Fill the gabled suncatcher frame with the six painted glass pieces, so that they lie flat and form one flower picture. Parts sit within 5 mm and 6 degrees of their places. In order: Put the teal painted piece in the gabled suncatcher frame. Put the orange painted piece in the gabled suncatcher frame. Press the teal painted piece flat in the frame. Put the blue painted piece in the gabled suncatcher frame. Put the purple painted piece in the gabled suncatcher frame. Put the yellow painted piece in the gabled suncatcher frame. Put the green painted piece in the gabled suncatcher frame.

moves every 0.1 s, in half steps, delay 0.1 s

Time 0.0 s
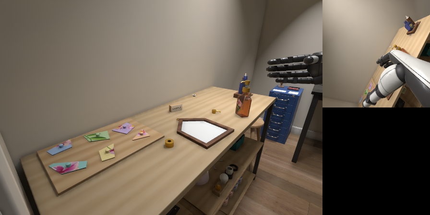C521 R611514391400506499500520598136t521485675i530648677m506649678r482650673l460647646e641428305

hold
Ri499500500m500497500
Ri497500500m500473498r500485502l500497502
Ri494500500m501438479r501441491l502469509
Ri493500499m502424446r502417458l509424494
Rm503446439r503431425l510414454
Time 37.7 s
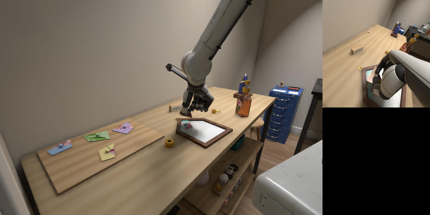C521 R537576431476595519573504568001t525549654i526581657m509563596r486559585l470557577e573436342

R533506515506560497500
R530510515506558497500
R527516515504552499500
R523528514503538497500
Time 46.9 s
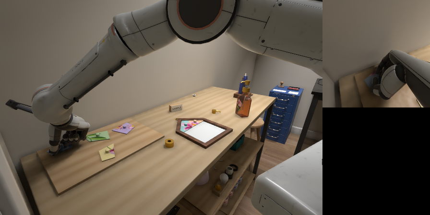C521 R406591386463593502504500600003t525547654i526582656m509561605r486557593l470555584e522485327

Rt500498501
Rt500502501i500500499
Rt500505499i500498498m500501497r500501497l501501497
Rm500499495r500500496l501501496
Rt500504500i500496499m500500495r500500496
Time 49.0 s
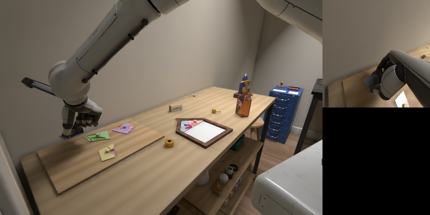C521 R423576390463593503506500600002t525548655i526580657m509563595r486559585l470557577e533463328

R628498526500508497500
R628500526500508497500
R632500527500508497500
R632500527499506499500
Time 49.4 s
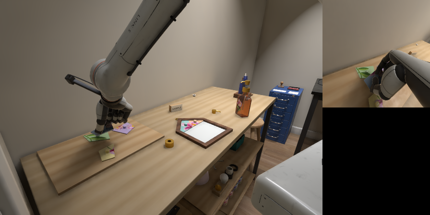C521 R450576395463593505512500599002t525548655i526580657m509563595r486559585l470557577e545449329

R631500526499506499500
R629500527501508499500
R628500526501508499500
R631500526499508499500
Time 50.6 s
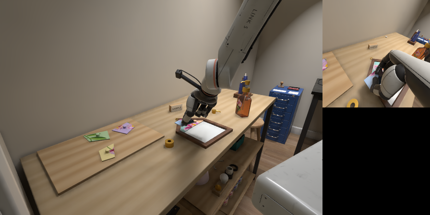C521 R532577413464592511531500595002t525548655i526580657m509563595r486559585l470557577e582430332

R553538512500506497500
R526536505
R507526501
R501516501
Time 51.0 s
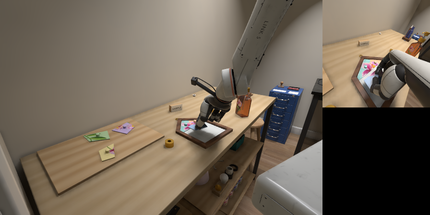C521 R544584415465593512535501594002t525548655i526580657m509563595r486559585l470557577e582432339

R500508500
R500502500
hold
hold
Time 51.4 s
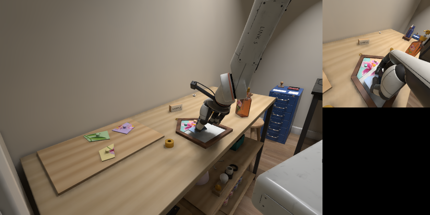C521 R544587415465593513535500594002t525548655i526580657m509563595r486559585l470557577e581434341

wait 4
R501500499
hold
hold
hold
R492502506
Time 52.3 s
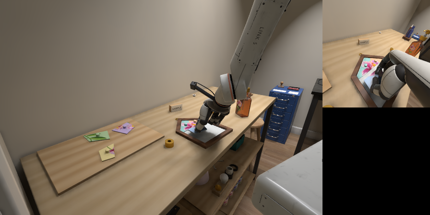C521 R544587415465593513535500594002t525548655i526580657m509563595r486559585l470557577e580434341

R483506514500498500500
R482510516
R486512512
R493514504
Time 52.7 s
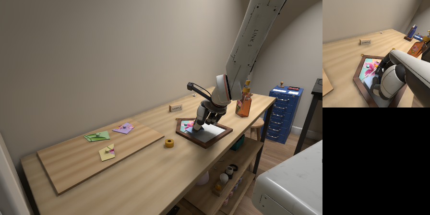C521 R541589418465593512534500594002t525548655i526580657m509563595r486559585l470557577e578435344

R499512501
R501510499
R501506499
R500506500
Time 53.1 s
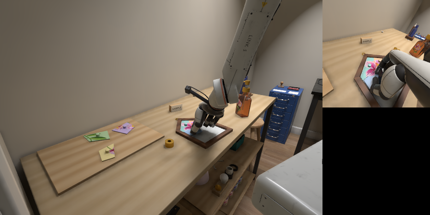C521 R540592419465593512534500594002t525548655i526580657m509563595r486559585l470557577e576438346

R499506501
R497504503
R496502504
R497504503
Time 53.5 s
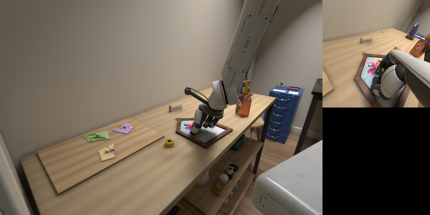C521 R540593419465593513534500594002t525548654i526580656m509563595r486559585l470557577e575438347

hold
R500504500
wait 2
Rt500501500i500499500
R500502500t500499500i500499500
R500500500i500501500
R500498500t500498500i500502500
R500494500t500498500i499503500
R500488500t500501500i499500500
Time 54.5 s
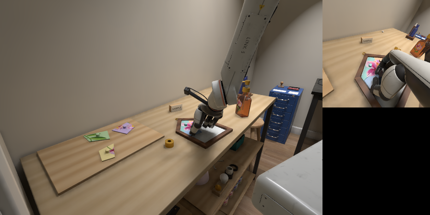C521 R539593419465593512534500594003t524547653i526581656m509563596r486559585l470557577e575439347

R501478499t500495500i499507500m500500502r500499502l500499502
R501468499t500497501i499507500m500500503r500498504l501498503
R497454500500498500500t500498501r500499507l501499506
R489442500501492501500m500500503r500500506
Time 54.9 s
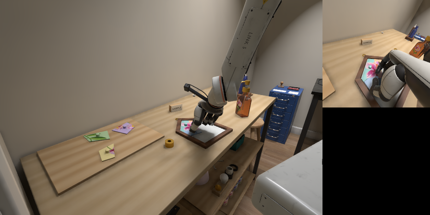C521 R539589419465593513535500594010t524543654i525587656m509563597r486557587l469556579e577436344

R468448505500478503500i500501500m499500503r500500503l500500503
R446464510500466503500m499500503r500500502l500500502
R437482514500460503500m500500503
R435490513501460501500m500500503
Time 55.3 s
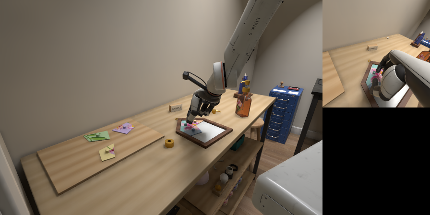C521 R532578420463592508520500598011t524544654i525590656m509562601r486557592l470555584e582432338

R437496511500464500500m500500503
R435498510499466501500m500500503
R434500511501468501500
R434500511501468501500m500500501
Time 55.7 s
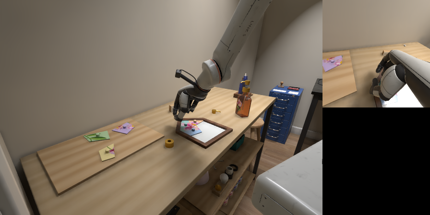C521 R518577422463593497492500600011t524544654i525590656m509562604r486557593l470555585e580434342

R432498510501470501500
R432498510501472501500
R431498511503472503500
R431498511503472503500
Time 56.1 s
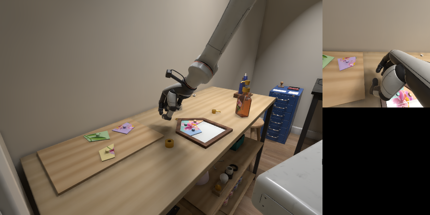C521 R503577425465593490470499595011t524544654i525590656m509562605r486557593l470555585e575439347

R428498511503472503500
R427498510503472503500
R428498511501470501500
R430496513500470500500
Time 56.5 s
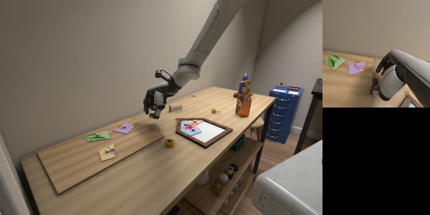C521 R487578427467593485450497587011t524544654i525590656m509562605r486557593l470555585e570445353

R434498511500472500500
R441498510499476499500
R451498505499480499500
R466498504499488499500
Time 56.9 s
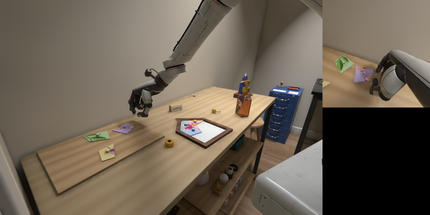C521 R473578429473594478433498574011t524544654i525590656m509562605r486557593l470555585e564453359

R479498502499494499500
R490498502
R497498500499498501500
R500498500
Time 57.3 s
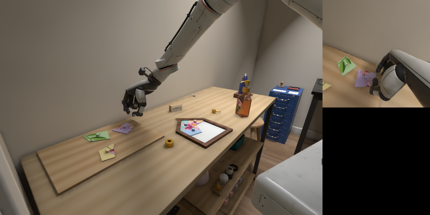C521 R468578430476594475428500570011t524544654i525590656m509562605r486557593l470555585e561456360

hold
hold
R494506492
R487516485
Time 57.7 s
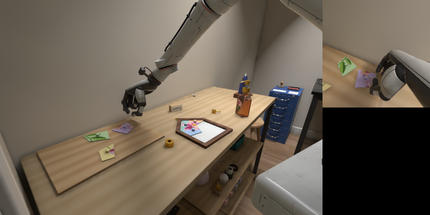C521 R468578430476594475428500569011t524544654i525590656m509562605r486557593l470555585e561457361

R478526479
R474530475
R475534476
R481534482
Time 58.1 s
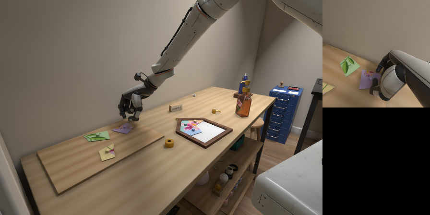C521 R463583426476594474428501569011t524544654i525590656m509562605r486557593l470555585e557460360

R488530489
R497524494
R501516499
R503510500
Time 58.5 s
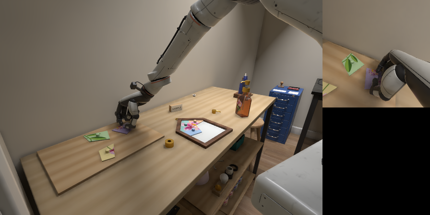C521 R460590423476594474428501569011t524544654i525590656m509562605r486557593l470555585e554464361

R503504500
hold
hold
Rt500502501i500498501
Rt500504501i500496501
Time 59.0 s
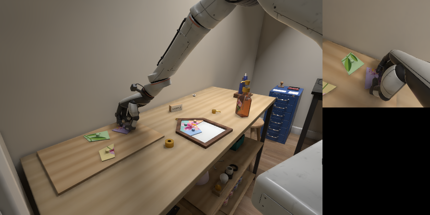C521 R460591423476594475428500569010t524544654i525589656m509562605r486557593l470555585e554464362

hold
Rt500503500i501495500
Rt499498500i500495500
Ri500495500
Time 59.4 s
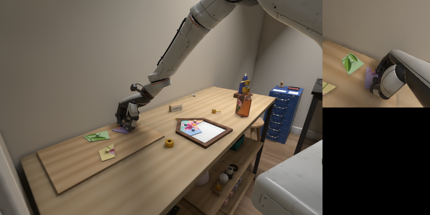C521 R460591423476594475428500569004t525548654i526584656m509562605r486557593l470555585e554464362

Ri500495500
Ri501496501
Rt500500501i500501500
Rt500503500i500499499m500500499r500500499l500500499
Rt500505499i500497498m500499495r500500496l501500496
Rl501501496
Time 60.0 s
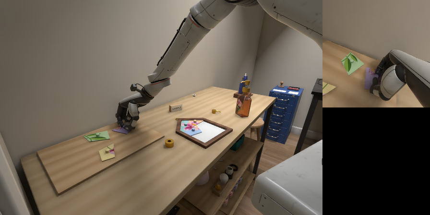C521 R460591423476594475428500569003t525547654i526581656m509562605r486557593l470555584e554464362

Rm500500495r500500496l501501496
Ri501496499m500500495r500500496l501501496
Rr500500496
Rm500500496r500501496l500501497
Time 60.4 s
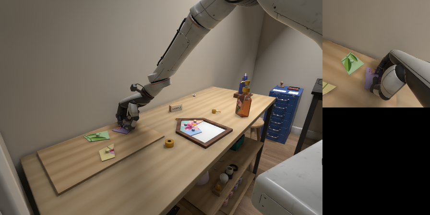C521 R460591423476594475428500569001t525548654i526580656m509562598r486557588l470556579e554464362

R503500497i500497499m500500496r499501496l500501497
R503496497t500502500m500501497r499501497
R503484497501500501500i500498499r499502498
R504472499m500501501r500502500l500500501
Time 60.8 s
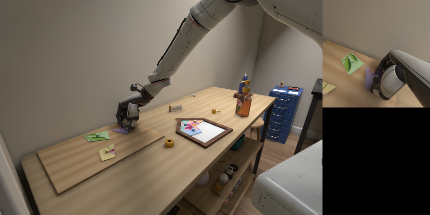C521 R460591423476594475428500569001t525548654i526580657m509562593r486558583l470558575e554464362

R516458501500496500500t500502499m500500502r500501502
R535454504497486500500m500500503l501500502
R561462506496470501500
R579478507494456500500
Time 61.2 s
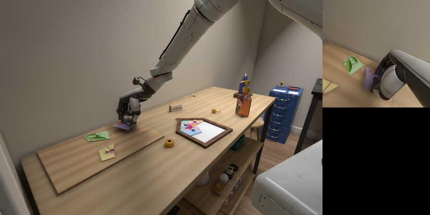C521 R463584423477594474425500566002t525548655i526580657m509562595r486559584l469558576e557460360

R592490508497444500500
R596496507497438500500
R595500505500436500500
R591500504503436500500
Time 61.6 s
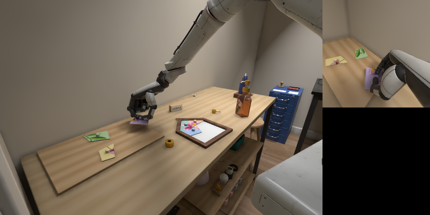C521 R482581424488593466406500533002t525548654i526580657m509562596r486559585l470558577e565462368

R585498504504436501500
R579498504506436500500
R575500503507436498500
R571500501508436497500
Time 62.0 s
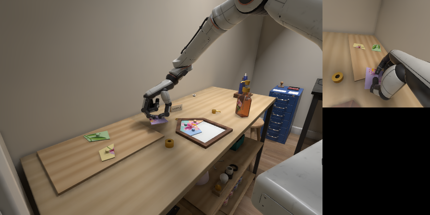C521 R500581426503595469401499486002t524548654i526580657m509562596r486559585l470558577e569469375

R569500500510434496500
R564498500510436496500
R559498499508436494500
R559500499507436493500
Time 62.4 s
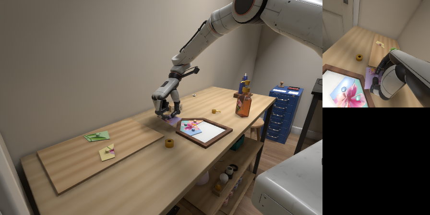C521 R516581427516597482419503442002t524548654i526580657m509562596r486559585l470558577e569473378

R557500499504438493500
R557498499503438491500
R557498499501436490500
R557500499497436489500
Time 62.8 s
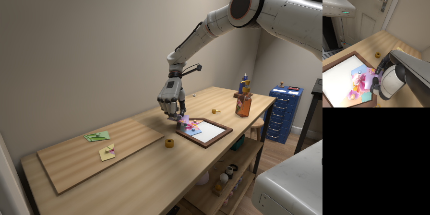C521 R528581428525597497454509412002t524548654i526580657m509562596r486559585l470558577e566476377

R557500499494436489500
R558502500493436487500
R555502500490442487500
R554504499488448489500
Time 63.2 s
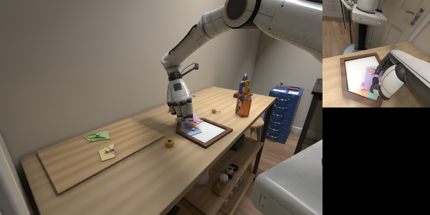C521 R540582429530595507500507400002t524548654i526580657m509562596r486559585l470558577e563476376

R551508499490458490500
R544512501493468493500
R530516501497482497500
R514518500501492499500
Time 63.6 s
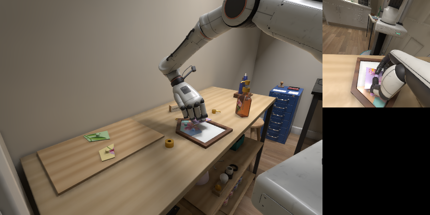C521 R552584429533594511534499406002t524548654i526580657m509562596r486559585l470558577e561475375

R504512499
R503506497
R504502499
R503500500501500501500
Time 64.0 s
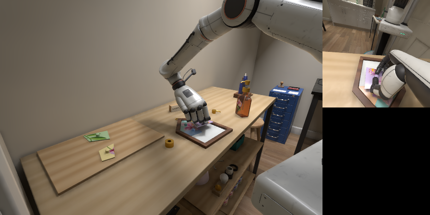C521 R552587429533594512535499406002t524548654i526580657m509562596r486559585l470558577e561476375

hold
R501498499
hold
hold
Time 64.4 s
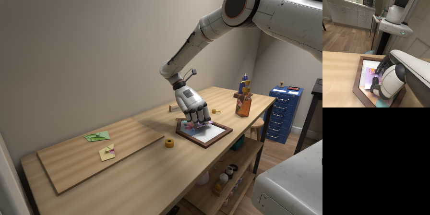C521 R553587429533594512535500406002t524548654i526580657m509562596r486559585l470558577e561476375

R520502491500502500500
R535506484
R539508482500502500500
R529510487500504500500
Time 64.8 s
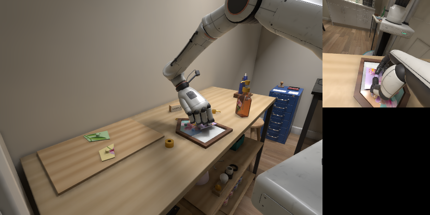C521 R557588427533594512535500406002t524548654i526580657m509562596r486559585l470558577e563473374

R518512493
R506512497
R501510499
R500508500
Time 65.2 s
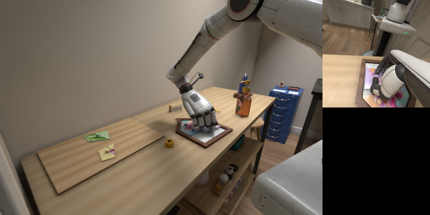C521 R560591426533594511533500406002t524548654i526580657m509562596r486559585l470558577e564472375

R497506509
R492506517
R492504517
R495502511
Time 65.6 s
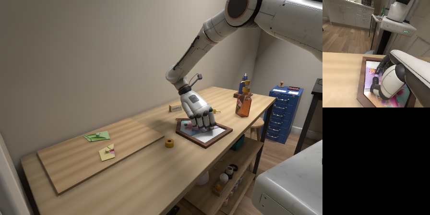C521 R559593428533594511533500406002t525549654i526580657m509562596r486559585l470558577e564476376

R499502504
R500502500
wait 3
Ri500499500
R501500499t500499500i500499500
R501498499i500501500
R501496499t500498500i500502500
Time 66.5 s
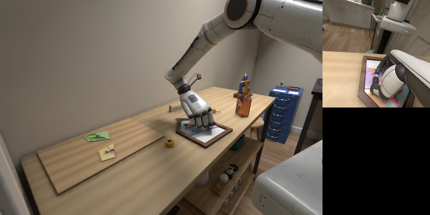C521 R559593429533594512533500406002t525548654i526581656m509562596r486559585l470558577e563477376

R501492499t500498500i500503500
R501488499t500501500i500499500
R501478499t500495500i499506500m500500503r500499502l500499502
R501468499t500497501i499506500r500498504
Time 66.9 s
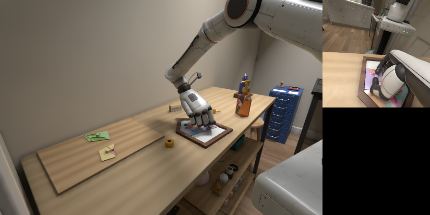C521 R558591429533594512533500406004t525547654i526583657m509562596r486559585l470558577e564476376

R500450497i499506500m500501505r500497505l500500504
R493436496499502499500m500500503r500498504l500500504
R467432485501514501500m500500503r500500503l500500502
R437440473504530504500m499500503r500500503l500500502
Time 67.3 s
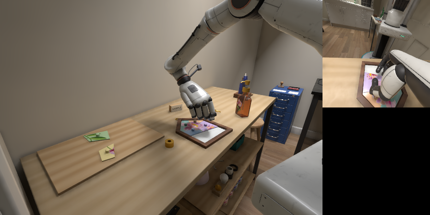C521 R557580429533594511531500405011t524544655i525590657m509562601r486556591l469557582e565470374

R420460465506546506500m499500503r500501502l501499502
R412482462507558507500m500500503r500501502
R412494462506564508500
R413498464503566508500l500499501
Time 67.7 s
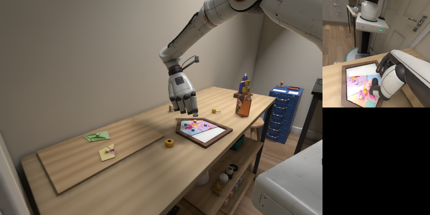C521 R539572421532595505496507400011t524544655i525590657m509562604r486557593l470556584e563467371

R417500465500568508500
R419500466497566509500
R419498466495566509500
R416498466493568507500
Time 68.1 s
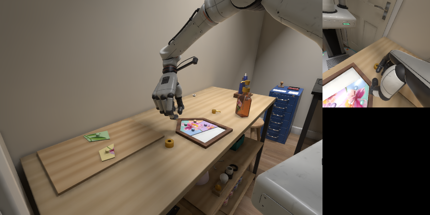C521 R520572413527596491449506414011t524544655i525590657m509562605r486557594l469555585e564466370

R417500465493568504500
R412500462492568503500
R407500461492568503500
R404498458494566503500
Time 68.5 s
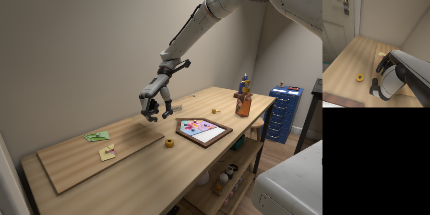C521 R500572404517595474414502449011t524544655i525590657m509562605r486557594l469555585e564461367

R397498454496566501500
R393498453497566503500
R396500453500562503500
R404502455504554501500
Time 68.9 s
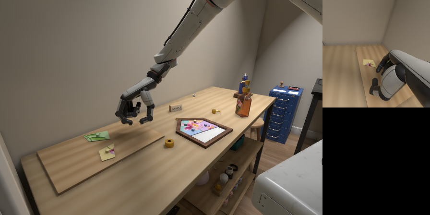C521 R477572394503594465400501495011t524544655i525590657m509562605r486557594l469555585e562454359

R420508462504542501500
R439512469506530503500
R464516482504518504500
R486516492
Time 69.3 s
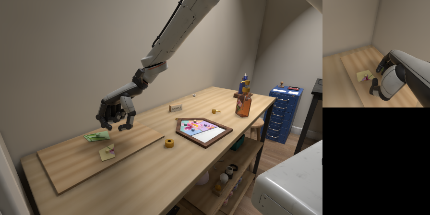C521 R460575386493594468403501523011t524544655i525590657m509562605r486557594l469555585e557450350

R496514499501502501500
R499508499
hold
R501498499
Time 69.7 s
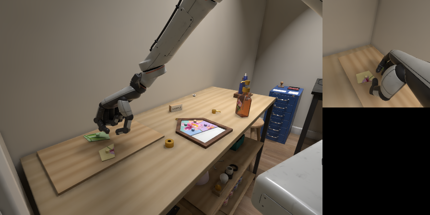C521 R458577386493595469403500524011t524544655i525590657m509562605r486557594l469555585e555451349

hold
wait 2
R498506490
R494516480
R488526469
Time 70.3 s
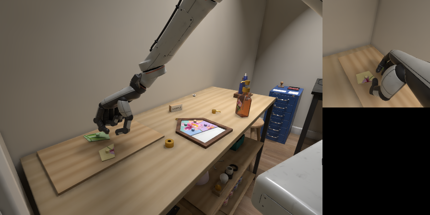C521 R458578385492595469403500524011t524544655i525590657m509562605r486557594l469555585e555451349

R487532465
R487536468
R491536475
R497530486
